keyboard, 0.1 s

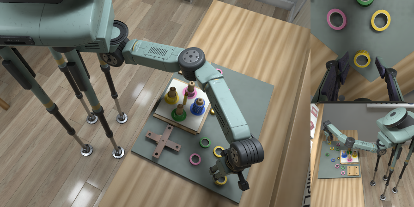R 244 874 193, -2 100 1, 95 1 31, 58. Base. Camera 1819, 0 88 48, 100 0 0

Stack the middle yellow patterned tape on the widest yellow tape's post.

> d1 f4 s2
